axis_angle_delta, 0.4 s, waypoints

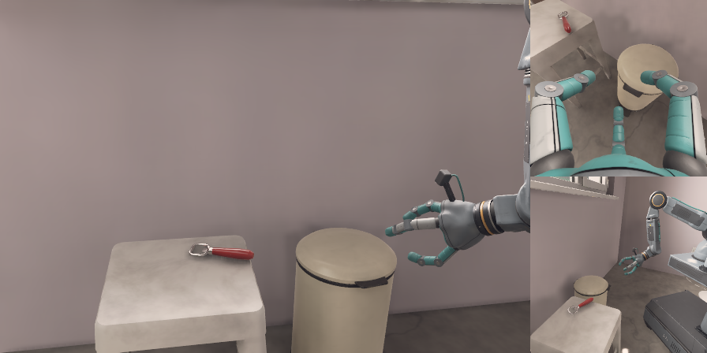R 303 456 525, 8 85 -52, 85 -33 -41, 73, tips 0 -46 147, 38 22 146, -38 22 146. Camera -537 225 959, 77 52 -36, 57 -82 3

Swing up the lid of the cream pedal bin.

position: 2.1 3.7 -10.0; rotation: -0.19 0.13 -0.97 8.8; gripper: 7.1; thumb: 0.0 0.2 0.0; index: 0.0 0.0 0.0; middle: 0.0 0.0 0.0
